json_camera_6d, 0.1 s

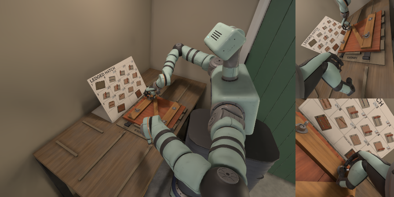R 12 -2 1103, -1 79 62, -85 -33 41, 11, tips 14 22 91, 15 56 91, 6 37 56. L -7 185 738, -1 80 60, 38 56 -74, 27, tips 13 -12 91, 13 -67 91, 6 -37 62. Base. Camera 713, 1 -80 -60
{"right": {"position": [0.012, -0.002, 1.103], "rotation": [-0.524, 0.523, -0.672, -0.852, -0.329, 0.408], "gripper": 0.011, "thumb": [0.014, 0.022, 0.091], "index": [0.015, 0.056, 0.091], "middle": [0.006, 0.037, 0.056]}, "left": {"position": [-0.007, 0.185, 0.738], "rotation": [0.926, -0.217, 0.308, 0.377, 0.560, -0.738], "gripper": 0.027, "thumb": [0.013, -0.012, 0.091], "index": [0.013, -0.067, 0.091], "middle": [0.006, -0.037, 0.062]}, "base": [0.000, 0.000, 0.000]}

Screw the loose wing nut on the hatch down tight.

{"right": {"position": [0.012, -0.003, 1.102], "rotation": [-0.523, 0.523, -0.673, -0.852, -0.329, 0.407], "gripper": 0.016, "thumb": [0.014, 0.020, 0.091], "index": [0.014, 0.060, 0.092], "middle": [0.006, 0.037, 0.061]}, "left": {"position": [-0.007, 0.185, 0.738], "rotation": [0.926, -0.217, 0.308, 0.377, 0.560, -0.738], "gripper": 0.027, "thumb": [0.014, -0.012, 0.091], "index": [0.013, -0.067, 0.091], "middle": [0.006, -0.037, 0.063]}, "base": [0.000, 0.000, 0.000]}
